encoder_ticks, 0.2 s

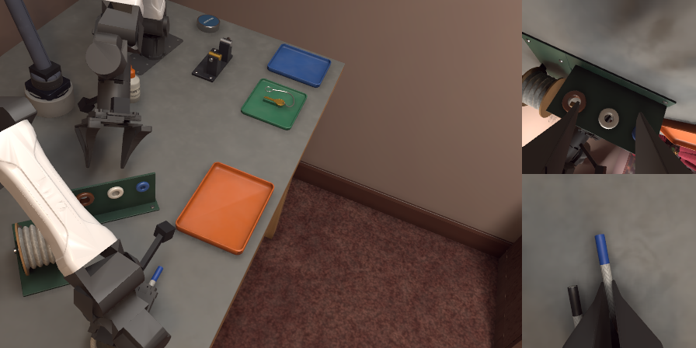R joints -12 39 83 65 69 68, 454 -280 14, -4 37 -93, 99 16 2, 8. L joints 66 12 114 6 96 28, 251 -123 70, 40 -62 -67, 64 72 -28, 62. Camera 710 -625 802, -20 65 -73, 88 45 16
1916,2495,2994,2785,2834,2817,8,2793,2188,3350,2113,3144,2364,62

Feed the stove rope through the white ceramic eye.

1916,2495,2994,2785,2832,2816,3,2793,2188,3350,2113,3144,2364,62
